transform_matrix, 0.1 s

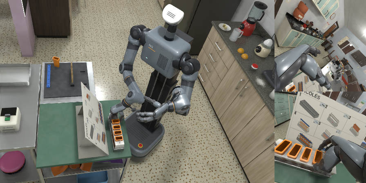R 518 35 991, 16 19 -97, 72 -70 -2, 31, tips 17 13 124, 26 75 125, 6 45 63, -14 42 56. L 556 218 1363, 34 -93 -16, -92 -36 14, 96, tips 17 13 122, 29 -106 123, 6 -107 125, -18 -107 121. Base. Camera 1258 572 2351, -58 -33 -75, -65 74 17
right matrix: 0.680 0.715 0.163 0.518 0.689 -0.699 0.193 0.035 0.252 -0.019 -0.968 0.991; gripper: 0.031; thumb: 0.017 0.013 0.124; index: 0.026 0.075 0.125; middle: 0.006 0.045 0.063; ring: -0.014 0.042 0.056
left matrix: 0.186 -0.921 0.342 0.556 -0.098 -0.363 -0.927 0.218 0.978 0.139 -0.158 1.363; gripper: 0.096; thumb: 0.017 0.013 0.122; index: 0.029 -0.106 0.123; middle: 0.006 -0.107 0.125; ring: -0.018 -0.107 0.121
base: 0.000 0.000 0.000

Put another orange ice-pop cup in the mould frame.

right matrix: 0.679 0.716 0.165 0.518 0.689 -0.698 0.195 0.035 0.254 -0.019 -0.967 0.983; gripper: 0.016; thumb: 0.019 0.026 0.123; index: 0.025 0.062 0.123; ring: -0.013 0.042 0.056
left matrix: 0.186 -0.921 0.341 0.555 -0.098 -0.363 -0.927 0.217 0.978 0.139 -0.157 1.363
